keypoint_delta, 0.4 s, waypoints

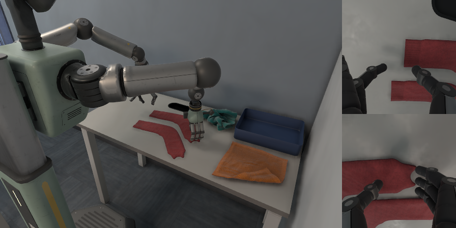R 108 690 946, -1 100 2, 22 2 -98, 60, tips 0 -40 145, 23 38 146, 0 38 146, -23 38 146. L -150 639 1197, 5 99 10, 93 -1 -37, 46, tips 0 34 145, 23 -99 132, 0 -30 146, -23 -99 132. Base. Camera 726, -1 52 85, 100 1 0

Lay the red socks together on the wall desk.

R500513500501500495499499503t500500500i500500500m500500500r500500500 L536550490498498508505499501i500496496m500499500r500496496 B500500500
